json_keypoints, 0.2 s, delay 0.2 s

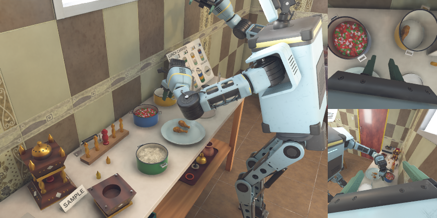R 529 -108 547, -21 94 -27, 87 31 40, 110. L 547 199 120, 29 -4 -96, -22 -97 -3, 36. Base. Camera -143 1324 846, 46 -72 -52, -84 -54 0
{"right": {"points": [554.3, -221.2, 578.4, 472.8, -128.2, 520.7, 585.2, -88.5, 572.4]}, "left": {"points": [512.8, 203.6, 234.7, 540.9, 171.7, 119.1, 553.4, 226.6, 120.6]}, "base": [0.0, 0.0, 0.000]}

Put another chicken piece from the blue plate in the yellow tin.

{"right": {"points": [554.2, -221.2, 578.2, 472.7, -128.1, 520.6, 585.2, -88.4, 572.2]}, "left": {"points": [426.1, 252.2, 217.7, 456.0, 215.9, 103.7, 471.5, 270.1, 104.5]}, "base": [-0.1, -0.1, 0.000]}
